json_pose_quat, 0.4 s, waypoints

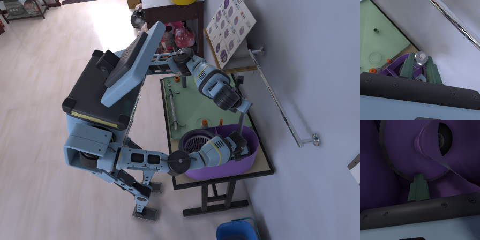R 624 -7 803, 6 12 -99, 95 29 9, 0. L 628 54 1174, 42 56 -72, 79 -61 0, 24. Base. Camera 511 -683 1959, -15 62 -77, 99 14 -7
{"right": {"position": [0.624, -0.007, 0.803], "rotation": [0.011, -0.593, -0.802, -0.066], "gripper": 0.000}, "left": {"position": [0.628, 0.054, 1.174], "rotation": [0.167, -0.830, -0.410, -0.338], "gripper": 0.024}, "base": [0.000, 0.000, 0.000]}

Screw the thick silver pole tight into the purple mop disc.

{"right": {"position": [0.624, -0.007, 0.801]}, "left": {"position": [0.630, 0.058, 1.170], "rotation": [0.078, -0.905, -0.196, -0.369], "gripper": 0.000}}
